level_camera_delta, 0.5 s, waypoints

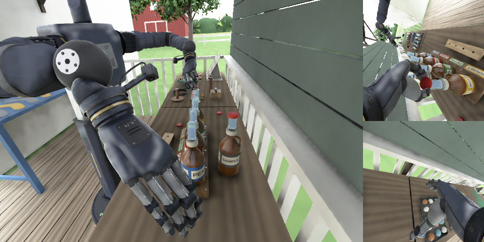R -51 236 192, 0 100 0, 76 0 -65, 96, tips 15 -26 115, 21 120 115, 4 120 116, -13 121 113, -28 116 93. L 49 269 861, 37 90 -23, 45 4 89, 30, tips 15 -24 124, 24 -69 125, 6 -69 125, -10 -42 56, -22 -42 51. Base. Camera 583, -3 48 88, 100 6 0

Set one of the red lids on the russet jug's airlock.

R500500500t500500500r500500500l500501499 L508502496507501513485t502475492i498513497m501514495r500500500l501500500 B500500500
